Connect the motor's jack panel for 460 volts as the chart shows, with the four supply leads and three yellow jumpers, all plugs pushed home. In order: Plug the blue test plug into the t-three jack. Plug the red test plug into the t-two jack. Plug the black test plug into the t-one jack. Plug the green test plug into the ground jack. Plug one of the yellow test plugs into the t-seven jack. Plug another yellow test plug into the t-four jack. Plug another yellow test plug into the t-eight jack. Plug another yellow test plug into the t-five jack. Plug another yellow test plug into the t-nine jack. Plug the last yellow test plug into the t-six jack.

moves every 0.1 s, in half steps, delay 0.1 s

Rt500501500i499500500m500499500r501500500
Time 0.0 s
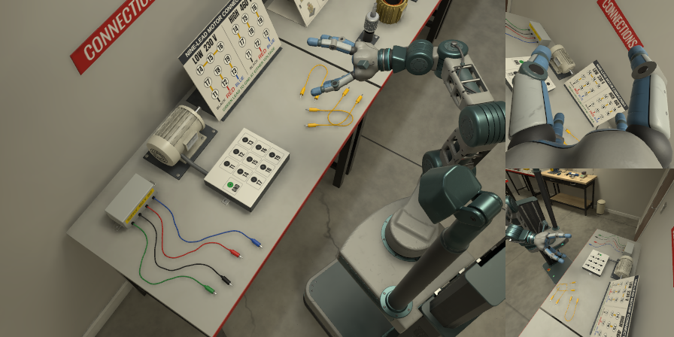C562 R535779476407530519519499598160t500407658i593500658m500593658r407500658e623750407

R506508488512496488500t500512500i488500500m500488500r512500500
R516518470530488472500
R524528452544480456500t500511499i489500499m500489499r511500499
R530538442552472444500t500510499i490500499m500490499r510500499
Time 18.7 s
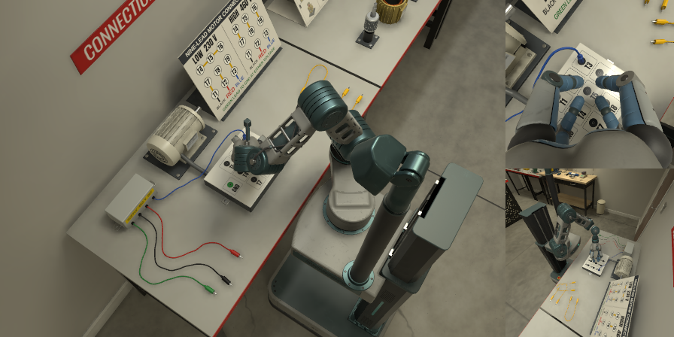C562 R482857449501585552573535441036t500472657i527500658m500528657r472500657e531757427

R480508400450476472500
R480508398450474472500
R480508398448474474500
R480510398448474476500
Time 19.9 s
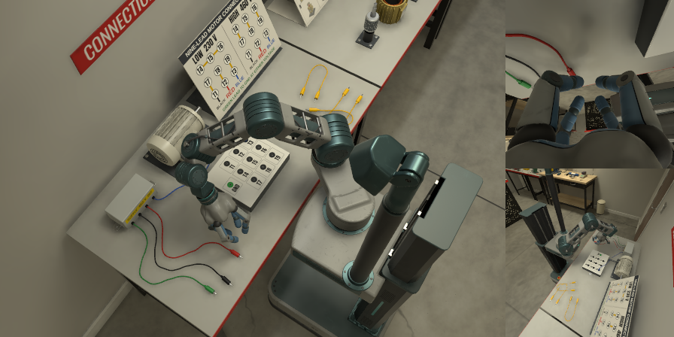C562 R471864383544583465589455505036t500472657i527500658m500528658r472500657e492773430

R494506466480494494500
hold
hold
hold
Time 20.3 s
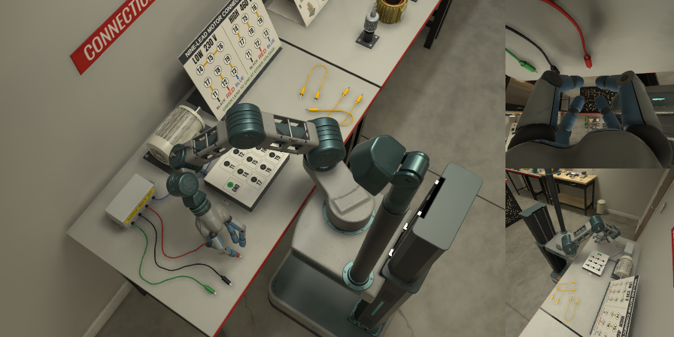C562 R469865375550575456586452518036t500472657i527500658m500528658r472500657e483779427

R500526496500494500500
R500548492500490500500
R500556492500492500500
R500548496i499500500m500499500
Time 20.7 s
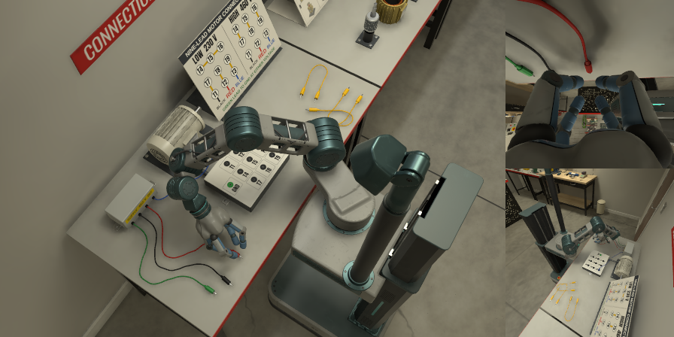C562 R469870374552574458585452521036t500472657i527500658m500528658r472500657e480783426

R500530500t500503499i494500498m500494498r506500498
R500514500t500504500i495500500m500495500r505500500
R500508500t500504500
R500506500t500508501i497500501m500492501r508500501
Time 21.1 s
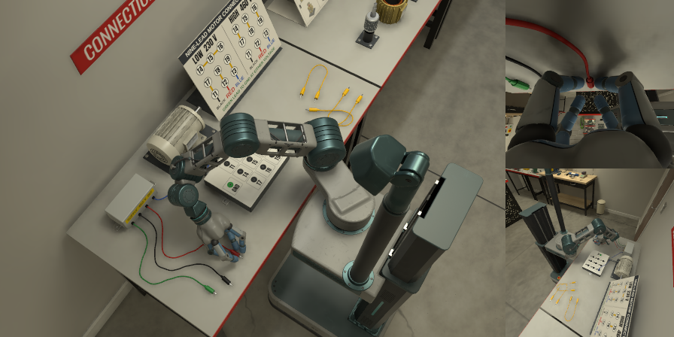C562 R469877373552574458585452522030t500475657i524500657m500524657r476500657e479787425

R500506500t500503500i496500500m500496500r504500500
R500508500t500499500i501500500m500495500r505500500
Rt500502499i498500499m500497498r503500498
R500508498500500500500t500506497i491500496m500491495r509500495
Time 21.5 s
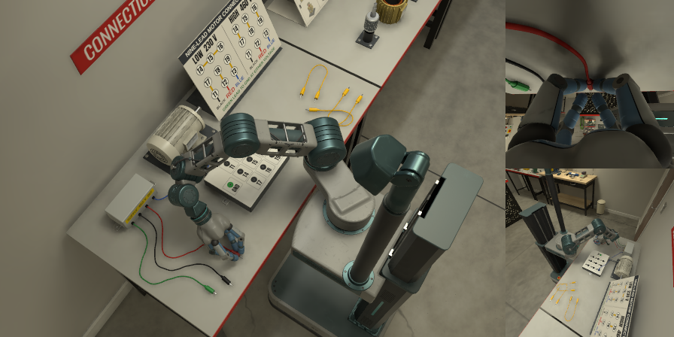C562 R469878374552574458585453522019t500480657i520500657m500519657r481500657e479787425

Rt500510496i485500493m500485492r515500492
Rt500511495i484500492m500485492r515500492
Rm500490495r510500495
hold
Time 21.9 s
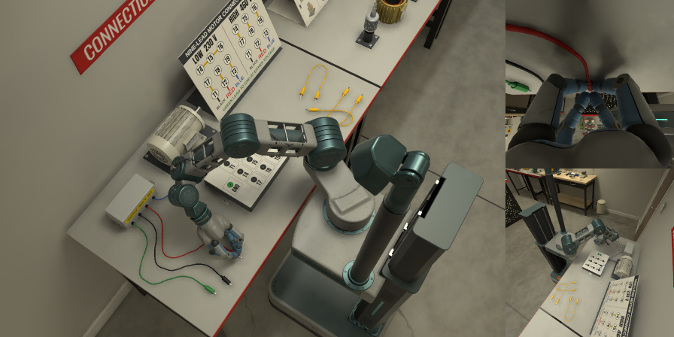C562 R469878374552575458585453522009t500482656i518500656m500510653r490500653e479788425

R502502502
R506490516508498498500
R512476536516496498500
R514464558522496496500
R516460574528496492500t500509496i486500493m500493496r506500496
